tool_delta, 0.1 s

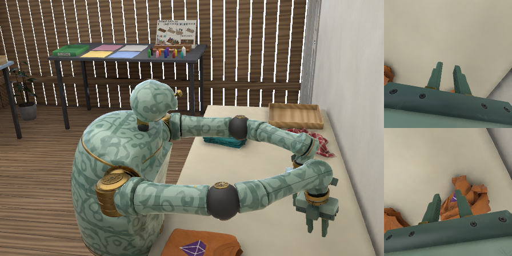R 358 777 995, 13 99 8, 82 -7 -57, 32. L 354 804 1182, -2 100 -9, 99 0 -17, 24. Base. Camera 919, -1 40 92, 100 3 0

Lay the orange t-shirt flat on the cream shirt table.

R491516497495499515505 B500500500
